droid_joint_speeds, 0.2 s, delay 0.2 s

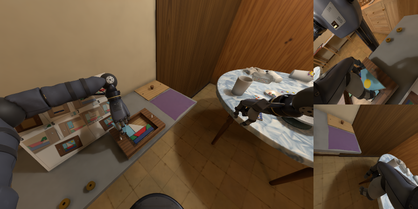R joints 111 94 -97 134 74 -73 42, 417 -358 174, 0 -1 -100, 100 0 0, 15, tips 15 26 124, 15 68 125, 7 44 74, -10 40 66, -21 39 59. L joints 91 42 -96 92 127 -95 -104, 442 177 92, -1 0 -100, 89 46 -1, 50, tips 15 -2 125, 15 -89 125, 6 -45 63, -10 -42 56, -22 -42 51. Torso joints 610. Base. Camera 133 -1 527, 73 0 -68, -1 -100 0

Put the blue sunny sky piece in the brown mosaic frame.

[0.01, -0.01, 0.01, 0.00, 0.01, -0.02, 0.01, 0.84, 0.000, 0.000, 0.000, 0.000, 0.000, 0.000, 0.000, 0.000, 0.000, 0.000, 0.000, 0.000, 0.000, 0.000, 0.000, -0.05, -0.29, -0.02, -0.37, 0.00, 0.57, 0.61, 0.64, 0.000, 0.000, 0.000, 0.000, 0.000, 0.000, 0.000, 0.000, 0.000, 0.000, 0.000, 0.000, 0.000, 0.000, 0.000, -0.005, 0.000, 0.000, 0.00]
